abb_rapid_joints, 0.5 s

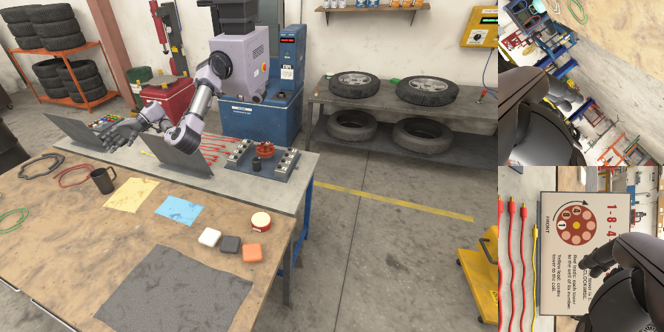R joints 0 15 98 -109 86 43, 415 -114 250, 57 43 -70, -58 82 3, 96, tips 15 -12 123, 26 105 124, 5 106 125, -16 106 122, -40 102 103. L joints -27 62 131 -18 -101 0, 318 585 446, -25 95 -18, -93 -19 30, 96, tips 15 12 123, 26 -105 124, 5 -106 125, -16 -106 122, -40 -102 103. Torso joints 693. Base. Camera -618 1169 1019, 38 -69 -61, -90 -43 -8
T_ROB_R: MoveAbsJ [0.0,15.3,97.6,-108.6,86.1,43.1], vmax, fine, tool0;
T_ROB_R: g_MoveTo 96.0;
T_ROB_R: Set_thumb [15.0,-12.1,123.1];
T_ROB_R: Set_index [25.9,105.4,124.4];
T_ROB_R: Set_middle [5.0,106.3,125.3];
T_ROB_R: Set_ring [-16.1,106.2,121.7];
T_ROB_R: Set_little [-39.7,102.0,103.2];
T_ROB_L: MoveAbsJ [-27.3,62.4,130.9,-17.5,-101.0,0.3], vmax, fine, tool0;
T_ROB_L: g_MoveTo 96.0;
T_ROB_L: Set_thumb [15.0,12.0,123.1];
T_ROB_L: Set_index [25.9,-105.4,124.4];
T_ROB_L: Set_middle [5.0,-106.2,125.3];
T_ROB_L: Set_ring [-16.1,-106.4,121.7];
T_ROB_L: Set_little [-39.7,-102.0,103.2];
Set_torso [692.9];
Set_base [0.0,0.0,0.0];

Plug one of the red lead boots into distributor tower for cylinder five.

T_ROB_R: MoveAbsJ [-0.3,14.8,97.0,-107.9,85.9,46.2], vmax, fine, tool0;
T_ROB_R: Set_thumb [15.0,-12.0,123.1];
